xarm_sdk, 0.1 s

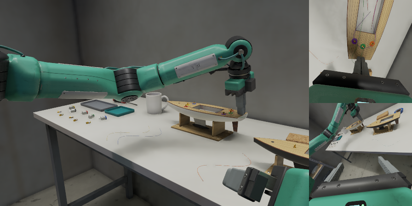R 608 -66 975, -2 90 -43, 89 -18 -42, 110. L 751 496 913, 14 14 -98, 69 70 20, 1. Camera 477 -300 1153, -2 97 -25, 100 1 -4
right.set_servo_cartesian([608.1, -66.4, 974.9, -136.1, -53.2, 40.8])
right.set_gripper_position(850)
left.set_servo_cartesian([751.0, 495.8, 912.7, 168.7, 0.0, 135.3])
left.set_gripper_position(8)

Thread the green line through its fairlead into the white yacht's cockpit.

right.set_servo_cartesian([608.2, -66.3, 974.8, -136.1, -53.2, 40.8])
left.set_servo_cartesian([750.8, 496.6, 912.3, 168.7, 0.1, 135.3])
left.set_gripper_position(38)
